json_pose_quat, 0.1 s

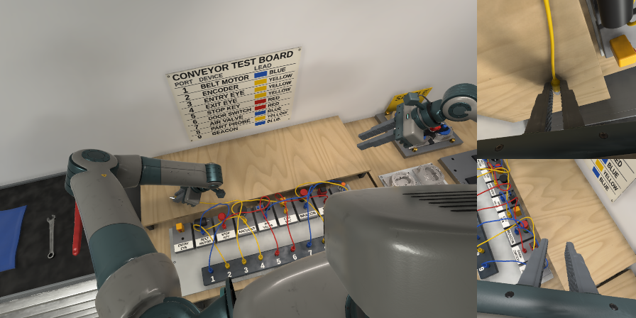R 474 -335 1187, 32 48 -82, 84 -54 1, 30. L 556 318 953, 22 61 -76, -94 35 0, 14. Base. Camera 78 122 1861, 54 -7 -84, -23 -97 -6
{"right": {"position": [0.474, -0.335, 1.187], "rotation": [0.143, -0.836, -0.457, -0.268], "gripper": 0.030}, "left": {"position": [0.556, 0.318, 0.953], "rotation": [0.282, -0.537, 0.770, 0.198], "gripper": 0.014}, "base": [0.000, 0.000, 0.000]}

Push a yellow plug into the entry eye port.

{"left": {"position": [0.554, 0.317, 0.963], "rotation": [0.267, -0.557, 0.762, 0.195], "gripper": 0.000}}
